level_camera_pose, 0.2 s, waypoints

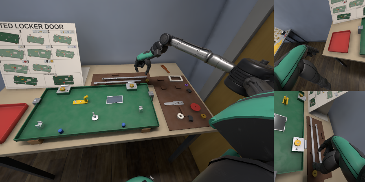R 48 381 554, -1 100 -1, -93 0 36, 23, tips 15 20 124, 15 73 125, 7 43 74, -10 40 66, -21 39 59. L -522 238 27, 0 100 1, 76 1 -65, 96, tips 15 12 123, 21 -106 124, 4 -106 125, -13 -107 122, -28 -104 102. Base. Head -30 40. Camera 498, 4 70 71, 100 -5 0
R512595388499600499407500536023t500500500i500500500m500500500r500500500l500500500 L369559257500600501576501435096t500500500i500500500m500500500r500500500l500500500 B500500500 E500500

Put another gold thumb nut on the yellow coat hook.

R521598397500600500407500537023 L369560257
